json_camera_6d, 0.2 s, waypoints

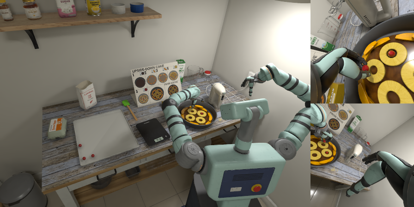R 557 -83 1135, -3 78 62, -9 -62 78, 81, tips 13 -10 103, 18 89 104, 3 90 105. L 290 25 1437, -8 85 52, -32 47 -82, 15, tips 13 -25 105, 20 -53 105, 6 -53 105. Base. Camera 964, 4 -78 -62
{"right": {"position": [0.557, -0.083, 1.135], "rotation": [-0.995, 0.028, -0.091, -0.089, -0.621, 0.779], "gripper": 0.081, "thumb": [0.013, -0.010, 0.103], "index": [0.018, 0.089, 0.104], "middle": [0.003, 0.090, 0.105]}, "left": {"position": [0.290, 0.025, 1.437], "rotation": [0.945, 0.232, -0.232, -0.318, 0.472, -0.822], "gripper": 0.015, "thumb": [0.013, -0.025, 0.105], "index": [0.020, -0.053, 0.105], "middle": [0.006, -0.053, 0.105]}, "base": [0.000, 0.000, 0.000]}

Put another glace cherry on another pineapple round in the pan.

{"right": {"position": [0.557, -0.084, 1.134], "rotation": [-0.995, 0.029, -0.091, -0.089, -0.620, 0.779], "gripper": 0.081, "thumb": [0.013, -0.010, 0.103], "index": [0.018, 0.089, 0.104], "middle": [0.003, 0.090, 0.105]}, "left": {"position": [0.293, 0.044, 1.452], "rotation": [0.943, 0.233, -0.237, -0.323, 0.474, -0.819], "gripper": 0.013, "thumb": [0.014, -0.027, 0.105], "index": [0.020, -0.053, 0.105], "middle": [0.006, -0.052, 0.105]}, "base": [0.000, 0.000, 0.000]}
